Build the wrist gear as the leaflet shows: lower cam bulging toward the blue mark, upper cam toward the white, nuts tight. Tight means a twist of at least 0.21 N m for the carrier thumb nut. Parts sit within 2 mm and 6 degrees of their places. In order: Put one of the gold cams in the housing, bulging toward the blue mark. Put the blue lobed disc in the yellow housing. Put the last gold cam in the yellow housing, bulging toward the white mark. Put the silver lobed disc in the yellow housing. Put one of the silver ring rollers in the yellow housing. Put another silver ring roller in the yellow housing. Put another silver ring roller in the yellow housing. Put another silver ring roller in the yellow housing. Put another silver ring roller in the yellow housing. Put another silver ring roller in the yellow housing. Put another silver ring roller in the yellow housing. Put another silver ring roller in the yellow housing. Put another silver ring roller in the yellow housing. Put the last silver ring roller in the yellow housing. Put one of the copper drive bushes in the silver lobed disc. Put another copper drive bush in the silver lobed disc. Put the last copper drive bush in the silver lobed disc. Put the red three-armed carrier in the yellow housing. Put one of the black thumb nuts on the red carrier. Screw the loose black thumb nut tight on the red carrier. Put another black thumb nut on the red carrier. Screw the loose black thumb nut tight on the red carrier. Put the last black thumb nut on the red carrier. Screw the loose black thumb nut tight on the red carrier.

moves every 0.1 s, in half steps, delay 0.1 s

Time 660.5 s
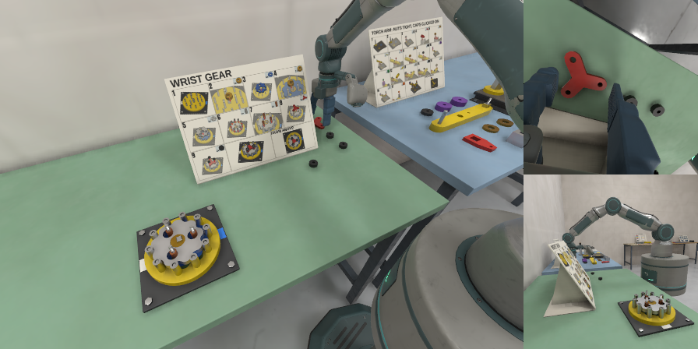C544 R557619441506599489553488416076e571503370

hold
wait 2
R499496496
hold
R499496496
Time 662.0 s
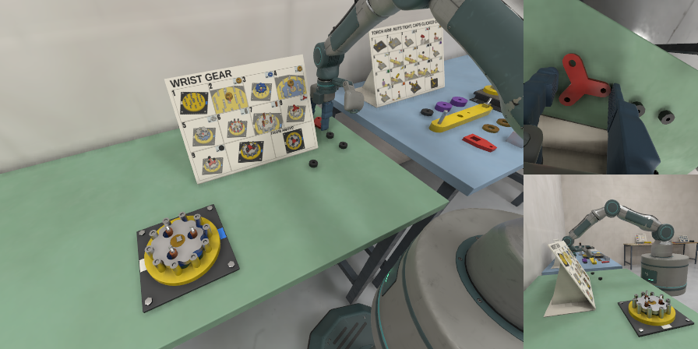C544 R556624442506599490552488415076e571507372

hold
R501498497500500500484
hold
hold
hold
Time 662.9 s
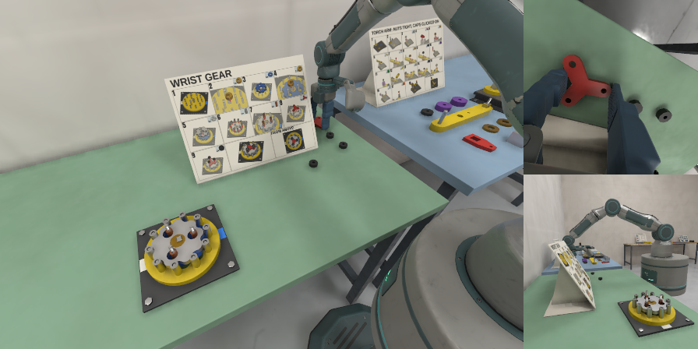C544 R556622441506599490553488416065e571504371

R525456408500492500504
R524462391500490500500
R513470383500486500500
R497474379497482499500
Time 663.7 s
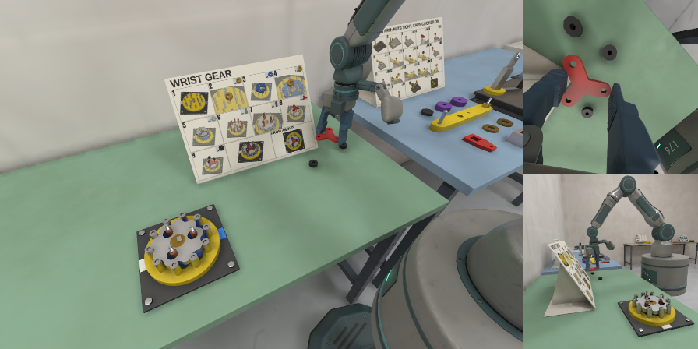C544 R557610398508599493569489429065e571472345

R432486406498470501500
R423486411498470501500
R419488417498468501500
R416488420498466501500
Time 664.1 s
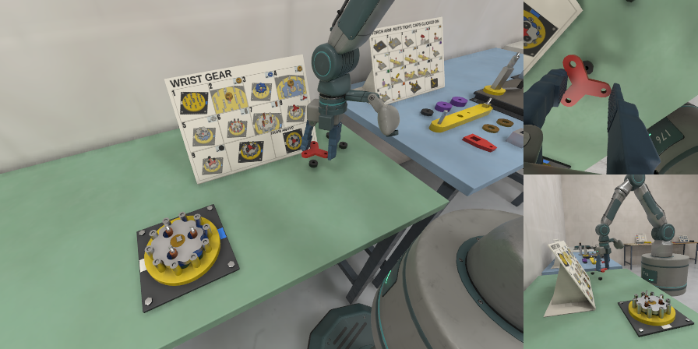C544 R543607378510599494583488446065e564466333

R412488423499466503500
R408486429499466503500
R407488431499466503500
R405490432499464503500
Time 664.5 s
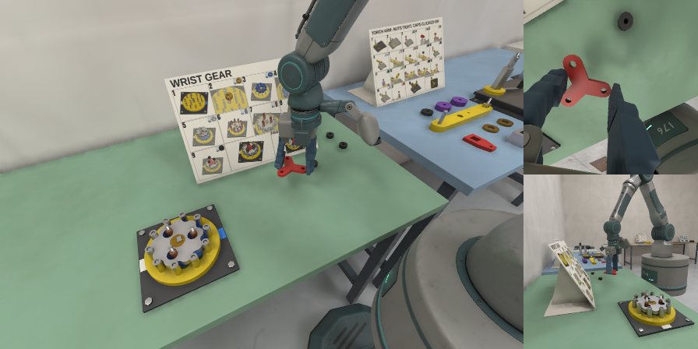C544 R524605361512599497594488469065e554464323

R401488435499464503500
R400488437499464503500
R396490439499464503500
R396490439499464503500
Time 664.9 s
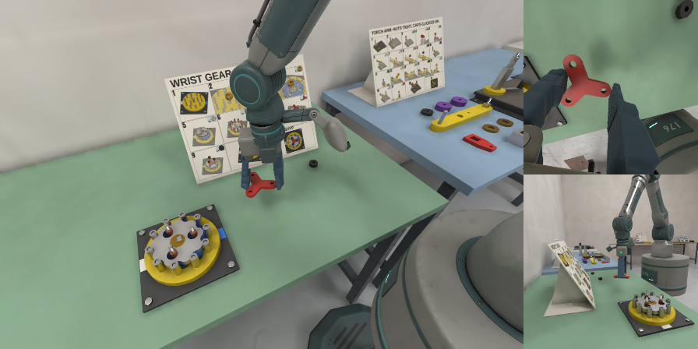C544 R503603347512599500599488496065e545465314

R394490439499464503500
R394490437499464503500
R397492441499466503500
R403496447499470503500
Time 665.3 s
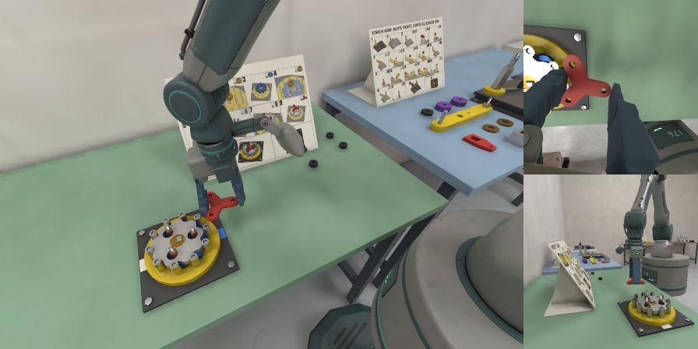C544 R480601334512599503597487523065e534470306

R419502457499474503500
R441508466499480503500
R464508480499488503500
R485504492
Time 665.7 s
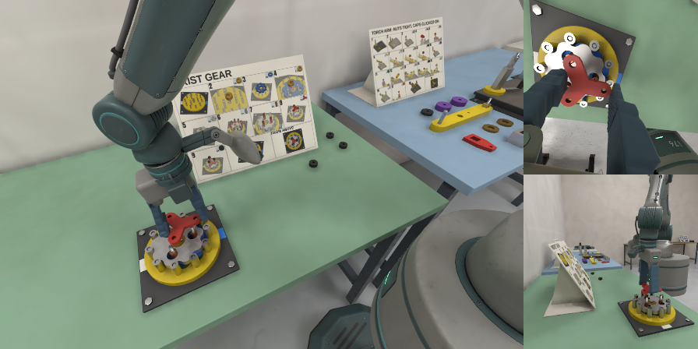C544 R463602325512599505590487541065e524476301

hold
hold
R502496499501500502500
hold
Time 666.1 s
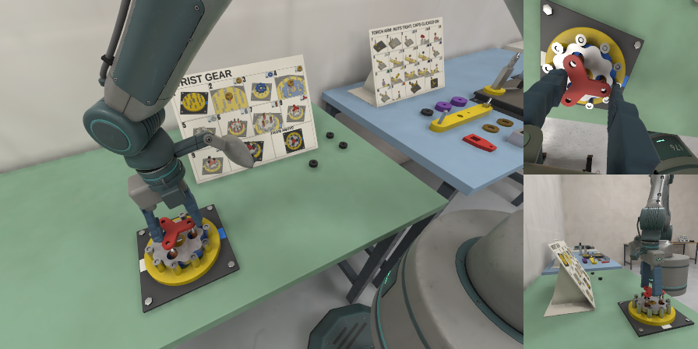C544 R461603324511599505590488543065e523477301

R504498499500502500500
R504502501500504500500
R504506501501504502500
R504506499
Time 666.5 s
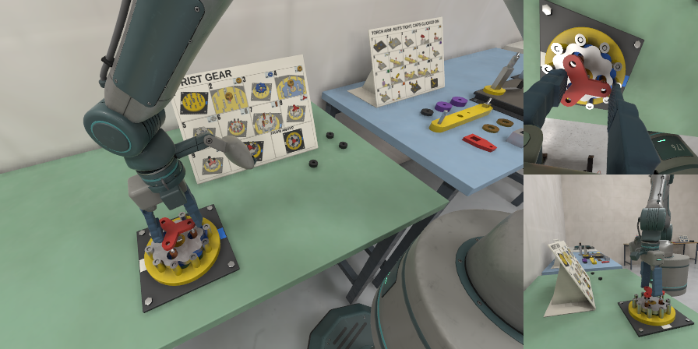C544 R461604324511599505590488541065e523478301

R504504499
hold
hold
hold
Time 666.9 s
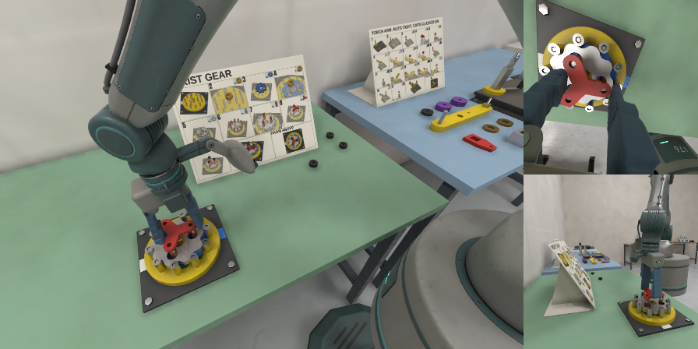C544 R461605324510599505591488541065e522478301

hold
hold
R504496501
hold
R504496501
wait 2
R504502501
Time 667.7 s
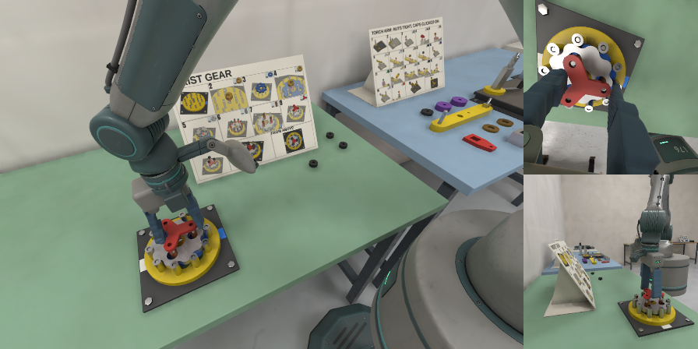C544 R461605324510599505591489541065e523478301

R504510501
R504514501
R504512501
R504508501500500500500
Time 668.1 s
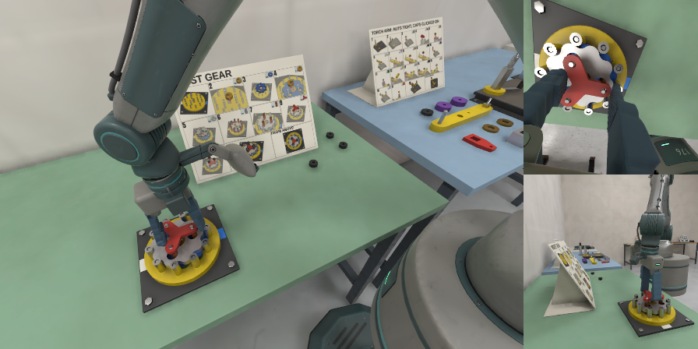C544 R461608324510599505591489541065e522479302

R503504501
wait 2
R504500501
R504496499
hold
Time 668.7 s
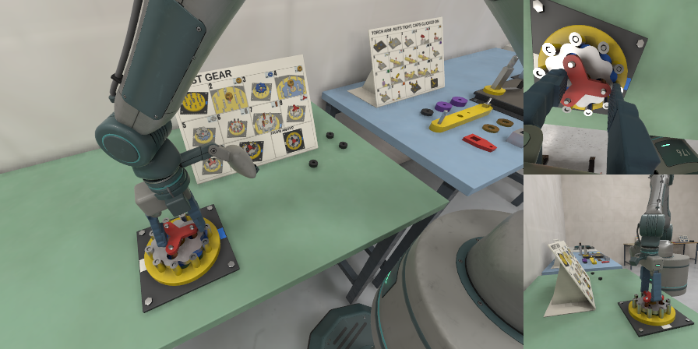C544 R461608324510599505591489541065e521480302

hold
R504498499
R504500501
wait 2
R504502501
R504504501
hold
R504506499
hold
R504508499499500498500
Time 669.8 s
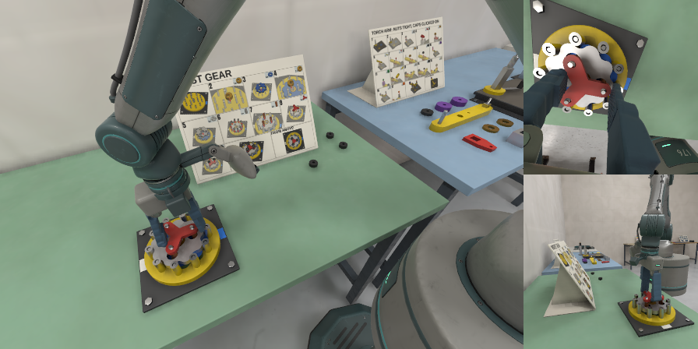C544 R461609324510599505591489540065e521480302

hold
hold
R503498501
R503492501
R503490501
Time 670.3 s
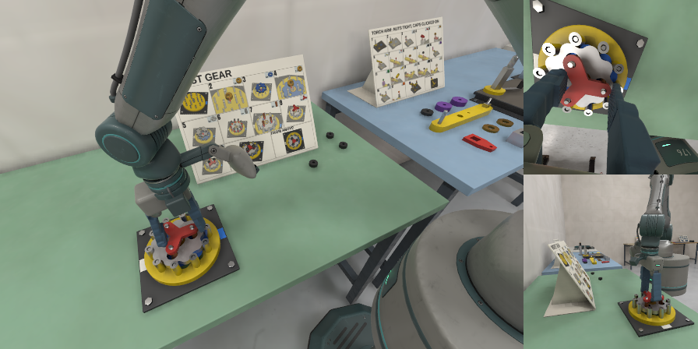C544 R461608324510599505591489540065e521480302

hold
R502496499
R502500499
R502502499
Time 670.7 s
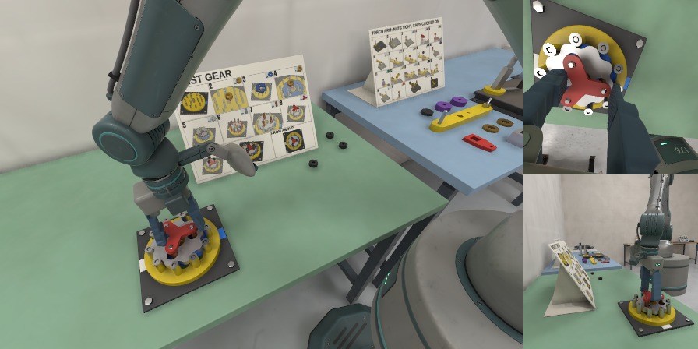C544 R461608324511599505591488540065e521480302

R502502499
R504502501
R504504501
hold
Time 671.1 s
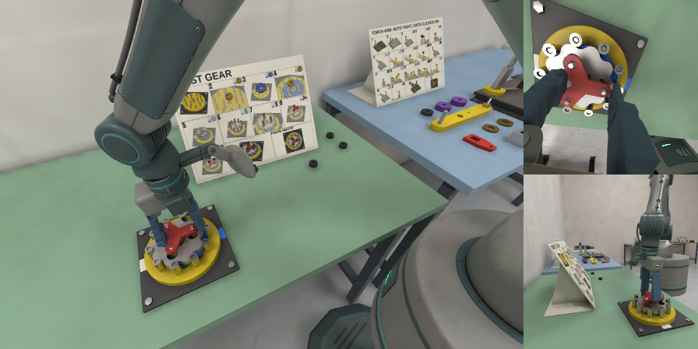C544 R461609324510599504591489540065e521480302

hold
R504500499
R504496499
hold
R502496499
hold
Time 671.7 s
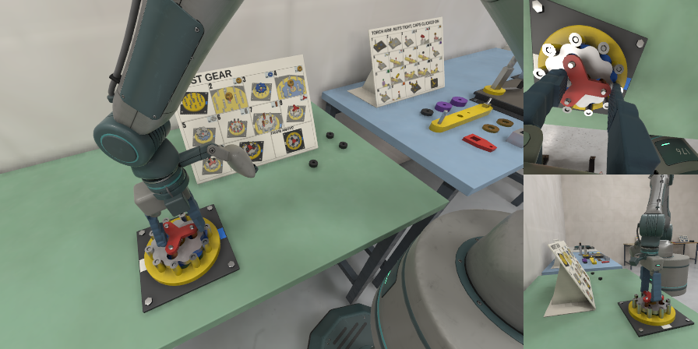C544 R461608324511599505591488540065e521480302

hold
R502496499
R502498499
hold
R502500499
hold
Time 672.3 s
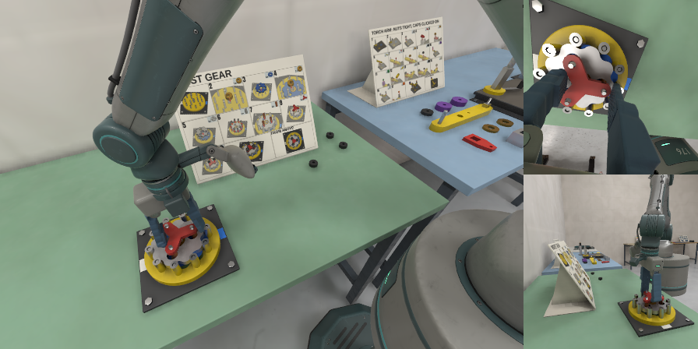C544 R461609324511599505591488540065e521480302

R504500501
hold
hold
R502496499
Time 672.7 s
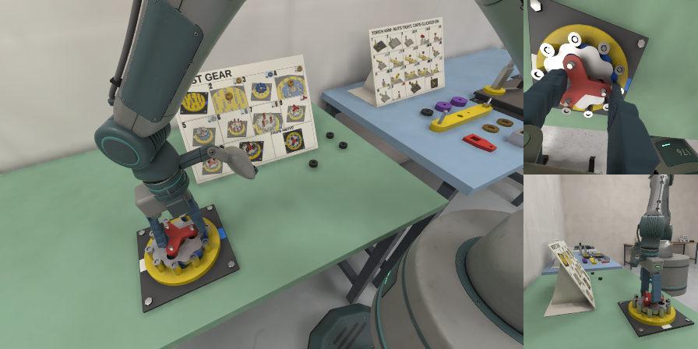C544 R461609324511599505591488540065e520480302

hold
R502498499500500500514
R502498499500500500509
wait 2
R504496501
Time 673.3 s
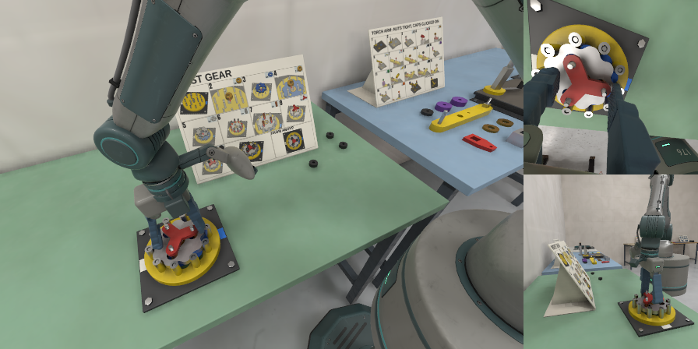C544 R461610324511599505591488540074e520481302

R506494500
R507492502
R507486502
R507480502
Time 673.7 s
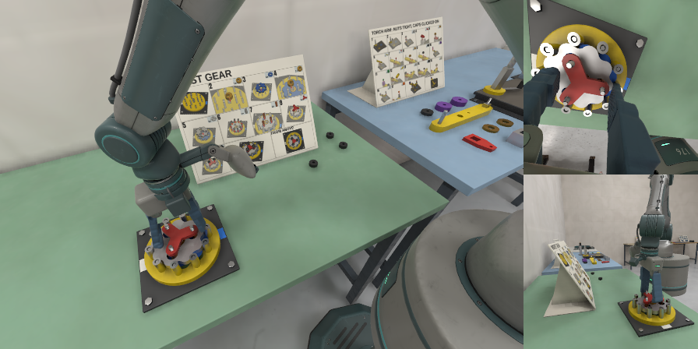C544 R461609324511599505591488540074e521480302

R521466514501504502500
R539456531499508503500
R567458552499514503500
R587470569499518503500
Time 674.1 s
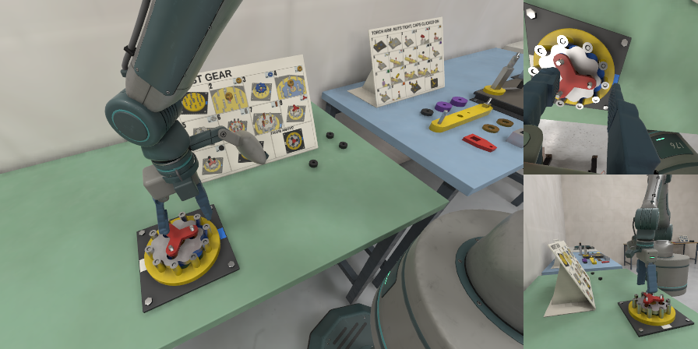C544 R467602329510599504592489537074e526475303

R596480578499522503500
R600488582499526503500
R601494581499528504500
R603500580501530504500
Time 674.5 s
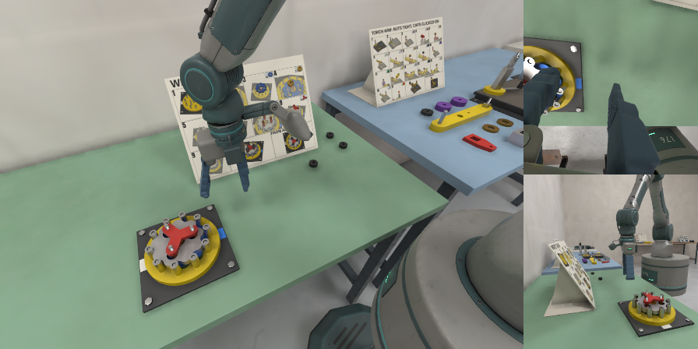C544 R488598346507600501598493520074e539467311

R603504580501532504500
R602508583501532504500
R600512583501530504500
R600518582501528502500
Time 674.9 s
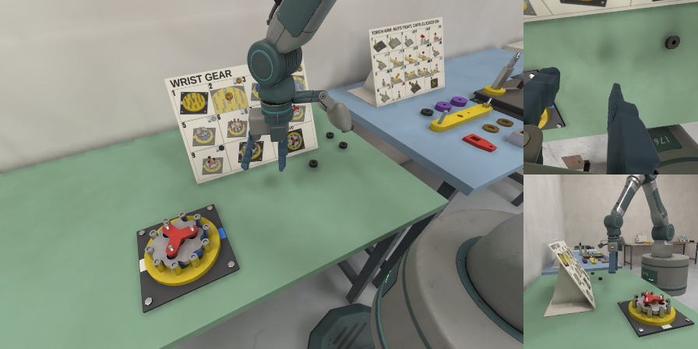C544 R510600364503600499600497496074e551464319

R601526579503528501500
R598532578503526503500
R588540571503522501500
R574546560503518501500
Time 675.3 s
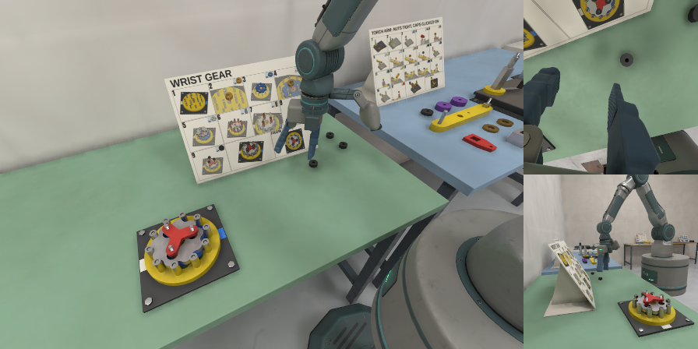C544 R532606381500600499597500476074e561465331

R549548541502512499500
R528544521504508499500
R511526507
R504508501502500499500
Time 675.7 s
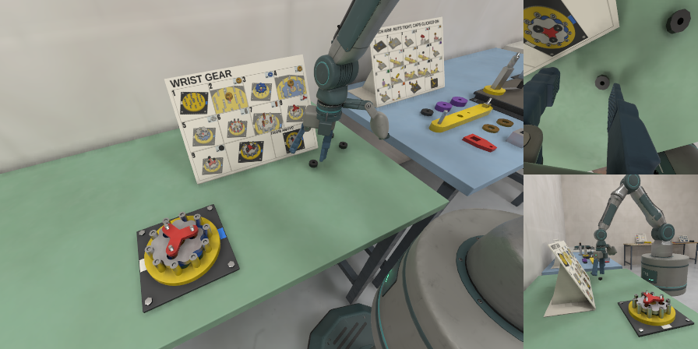C544 R541616388499600500595501468074e564471341

R499498498
hold
hold
hold
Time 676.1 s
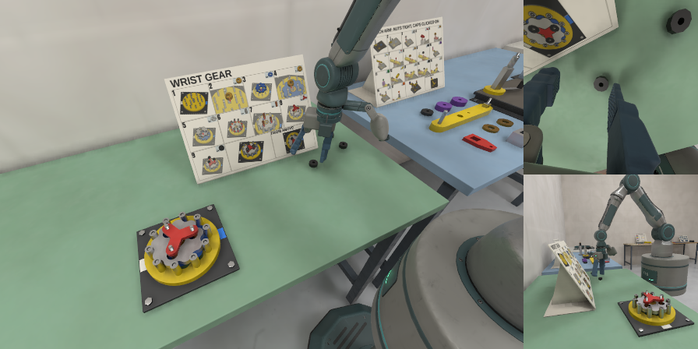C544 R541617389499600500595501468074e564472342

R499498498
R497498497
hold
hold
hold
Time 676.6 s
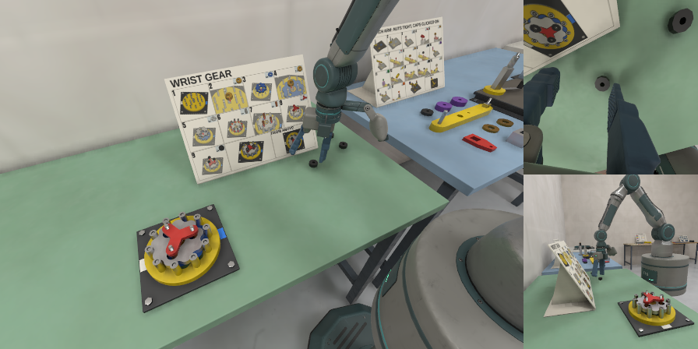C544 R541617388500600500595501468074e563472342

R501520497500500500464
R501540497
R497538499
R496520499
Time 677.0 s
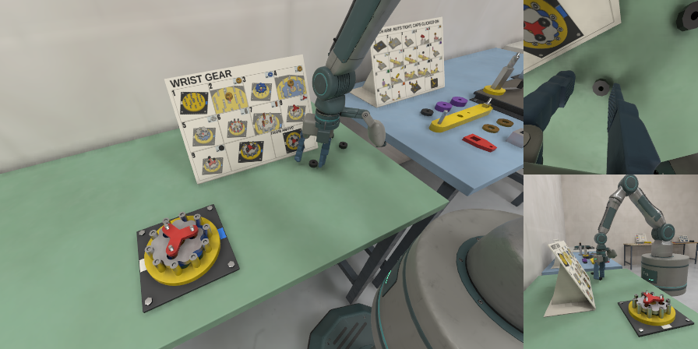C544 R541622388500600500595500468042e562475345

R497508499
hold
R501498497
hold
hold
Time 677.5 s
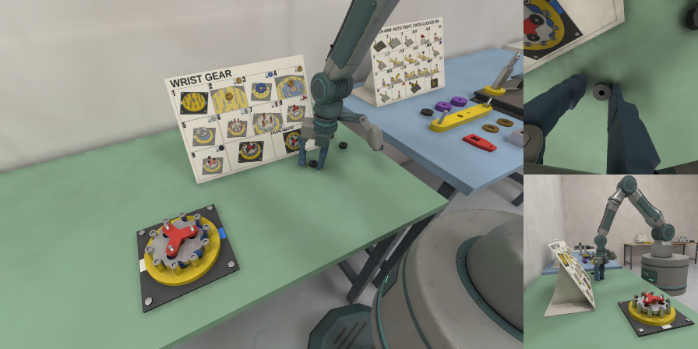C544 R540624389500600500595501468038e561477347

hold
R499496498500500500479
hold
hold
R501498497
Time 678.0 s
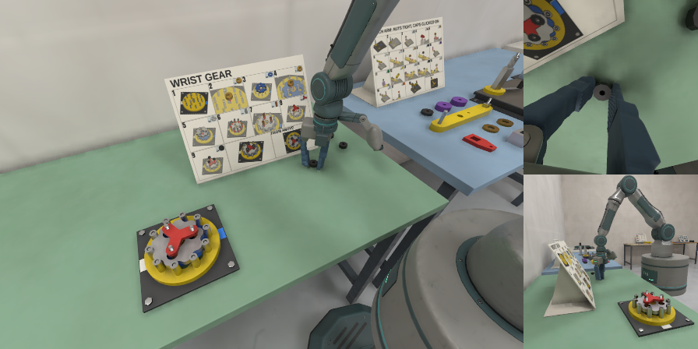C544 R540624389500600500595501468026e561477347

R498488494
R493472490500496500500
R476460478500490500500
R456456462500482500500
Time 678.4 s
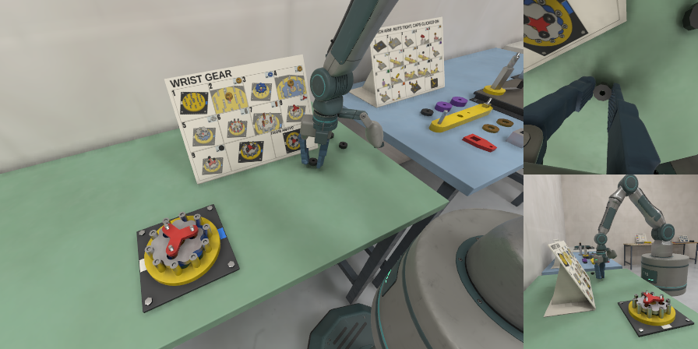C544 R539621387500600500596501470026e561475345

R434458445500474500500
R422462433500466500500
R416468428500458500500
R412470427498454501500
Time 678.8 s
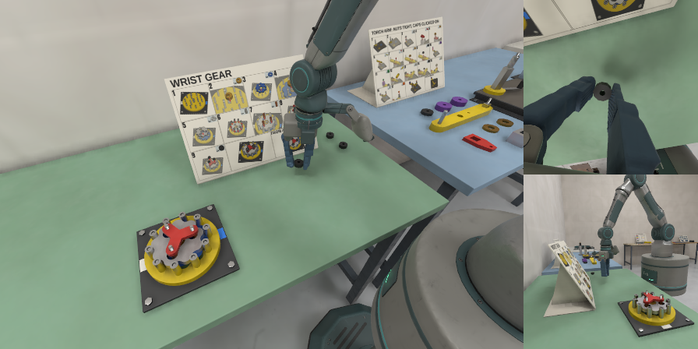C544 R524612375500600501600500492026e556470334

R410474428499452503500
R410476428499448503500
R410478428499446503500
R407480427498448501500
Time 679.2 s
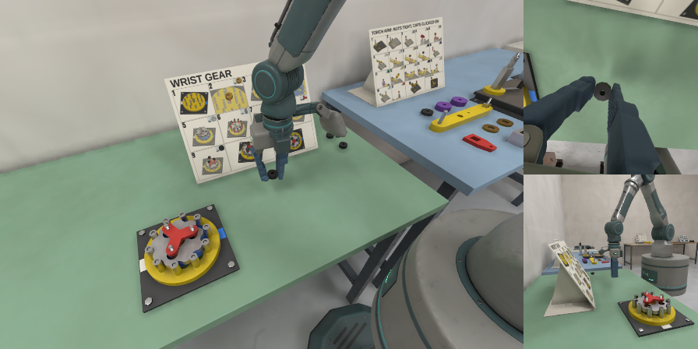C544 R504607360500600501596500530026e548467323

R407482427498448501500
R407484427499448503500
R407486427499452503500
R407488425499456503500
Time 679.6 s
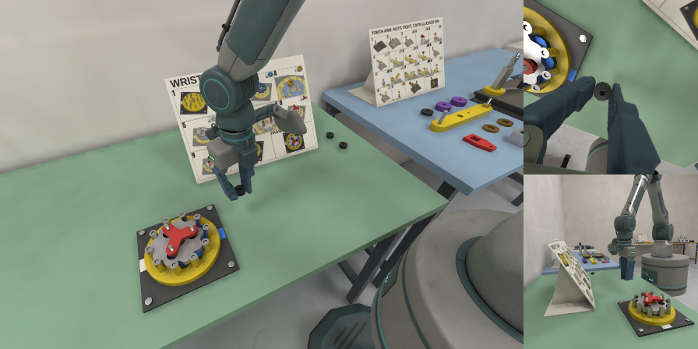C544 R484604344500600501577499564026e540468313

R412492427498462501500
R422496435498468501500
R437500449499476503500
R454506462499486503500
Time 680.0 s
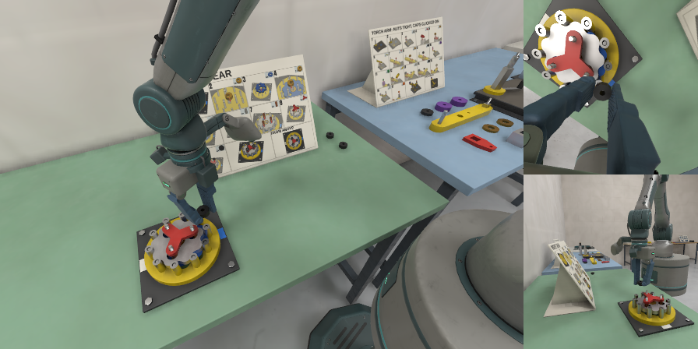C544 R465603329501600501557499582026e530472306

R474508477499492503500
R491504490
hold
hold
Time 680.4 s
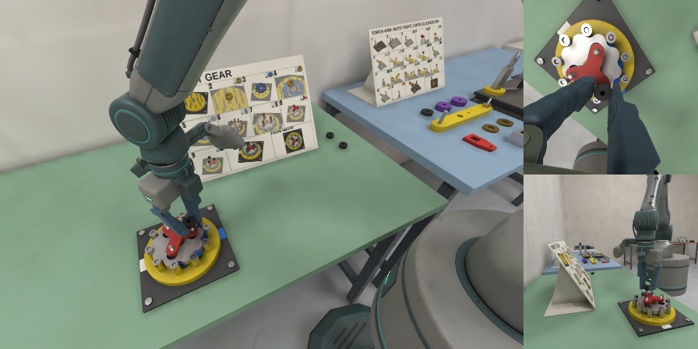C544 R460604325500600500553500585026e526475303

hold
hold
R504498501
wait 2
R503496501
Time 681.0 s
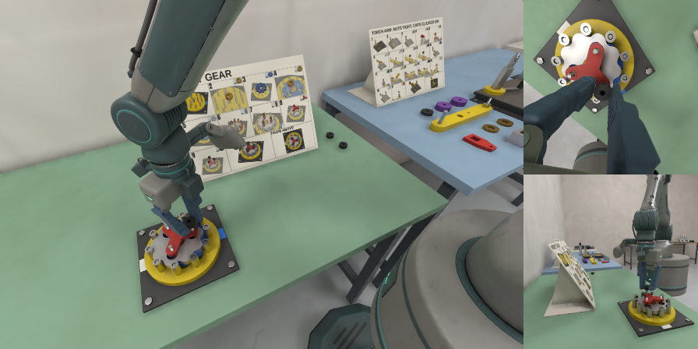C544 R460604325499600500553500585026e526475303

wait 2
R504500499
R502502499
R502504499
R502506499
